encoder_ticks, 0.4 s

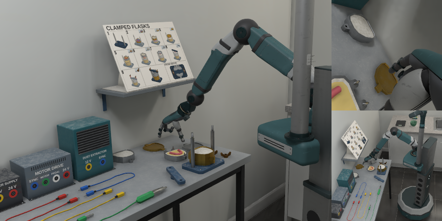R joints -34 45 101 -8 -12, 577 352 85, 15 -5 -99, 73 68 8, 71, tips 16 -12 123, 16 105 123, 6 44 74. Torso joints 699. Base. Camera -972 971 615, 91 -35 -23, -37 -93 -4
1666,2559,3197,1956,1909,71,16,-12,123,16,105,123,6,44,74,699,0,0,2048

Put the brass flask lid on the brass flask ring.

1682,2716,2941,2022,1850,71,16,-12,123,16,105,123,6,43,74,699,0,0,2048
